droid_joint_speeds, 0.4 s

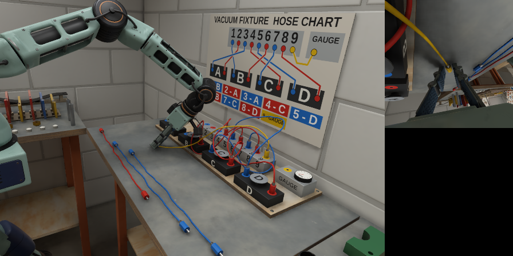R joints -7 65 -35 75 58 88 22, 543 21 876, -26 56 -79, -91 -41 0, 23. Torso joints 386. Base. Camera -4 -705 1287, 66 66 -36, 72 -69 6

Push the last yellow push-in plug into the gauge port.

[0.00, 0.00, 0.00, 0.00, 0.00, 0.00, 0.00, 1.00, 0.000, 0.000, 0.000, 0.000]
